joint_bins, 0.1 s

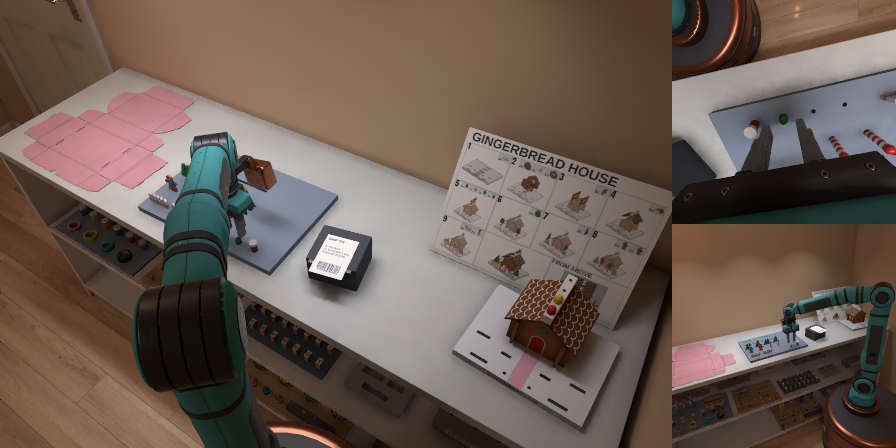R joints -24 -6 116 0 70 42, 533 213 66, 0 0 -100, 31 95 0, 33. Camera -227 -277 959, 66 21 -72, 25 -97 -5

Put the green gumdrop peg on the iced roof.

128 128 128 128 128 128 77
